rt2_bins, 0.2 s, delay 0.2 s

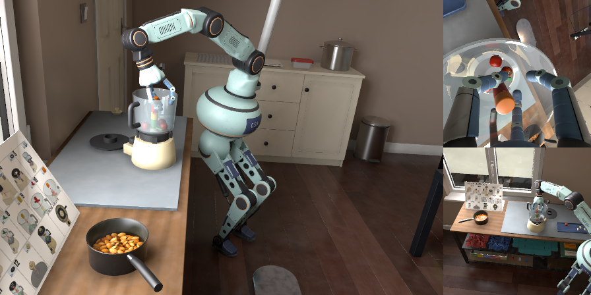R -31 -599 244, 31 28 -91, 92 -33 22, 37, tips 0 -26 146, 23 13 146, -23 13 146. Base. Camera 931 -1665 694, -50 77 -39, 82 57 9

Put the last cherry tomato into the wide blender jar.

0 124 131 155 125 131 128 182 128 128 128 128 128 128 128 128 128 128 128 128
